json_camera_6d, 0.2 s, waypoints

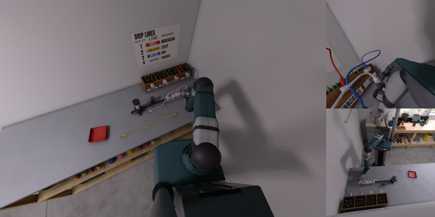R 227 -195 1061, -45 -60 67, 86 -50 13, 2, tips 17 34 106, 18 58 108, 7 45 63. Base. Camera 1742, 0 -52 -85
{"arm": {"position": [0.227, -0.195, 1.061], "rotation": [-0.256, -0.627, -0.736, 0.857, -0.500, 0.128], "gripper": 0.002, "thumb": [0.017, 0.034, 0.106], "index": [0.018, 0.058, 0.108], "middle": [0.007, 0.045, 0.063]}, "base": [0.000, 0.000, 0.000]}

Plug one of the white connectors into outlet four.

{"arm": {"position": [0.234, -0.187, 1.056], "rotation": [-0.420, -0.662, -0.620, 0.813, -0.579, 0.068], "gripper": 0.000, "thumb": [0.018, 0.039, 0.104], "index": [0.020, 0.052, 0.104], "middle": [0.007, 0.045, 0.062]}, "base": [0.000, 0.000, 0.000]}
